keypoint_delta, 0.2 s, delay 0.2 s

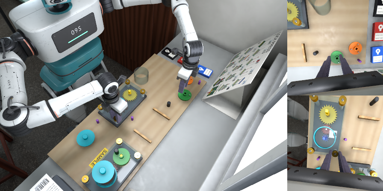R -124 835 451, 1 100 0, 78 0 -63, 26. L 199 831 621, -1 100 0, 53 0 85, 36. Base. Camera 909, 0 82 57, 100 0 0

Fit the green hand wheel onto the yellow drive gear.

R500500500510500492490500507 L519520497499500501506500497 B500500500
